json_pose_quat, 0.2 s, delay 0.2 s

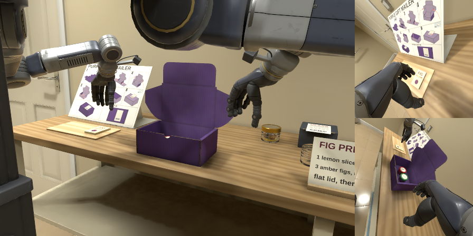R 437 -223 168, 5 7 -100, 56 82 9, 73, tips 15 3 125, 21 91 126, 4 91 125, -13 91 121, -27 92 108. L 518 310 133, 0 1 -100, -56 -83 -1, 71, tips 15 -4 125, 21 -90 126, 4 -90 125, -13 -90 122, -28 -91 109. Base. Camera -258 -387 329, 86 45 -23, 46 -89 2
{"right": {"position": [0.437, -0.223, 0.168], "rotation": [0.013, 0.295, 0.954, 0.042], "gripper": 0.073, "thumb": [0.015, 0.003, 0.125], "index": [0.021, 0.091, 0.126], "middle": [0.004, 0.091, 0.125], "ring": [-0.013, 0.091, 0.121], "little": [-0.027, 0.092, 0.108]}, "left": {"position": [0.518, 0.310, 0.133], "rotation": [0.004, -0.955, 0.295, 0.001], "gripper": 0.071, "thumb": [0.015, -0.004, 0.125], "index": [0.021, -0.090, 0.126], "middle": [0.004, -0.090, 0.125], "ring": [-0.013, -0.090, 0.122], "little": [-0.028, -0.091, 0.109]}, "base": [0.000, 0.000, 0.000]}

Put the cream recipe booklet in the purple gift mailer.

{"right": {"position": [0.437, -0.223, 0.167], "middle": [0.004, 0.090, 0.125], "little": [-0.028, 0.092, 0.108]}, "left": {"position": [0.530, 0.354, 0.125], "rotation": [0.009, -0.989, 0.146, 0.001], "thumb": [0.015, -0.004, 0.124], "little": [-0.028, -0.092, 0.109]}}
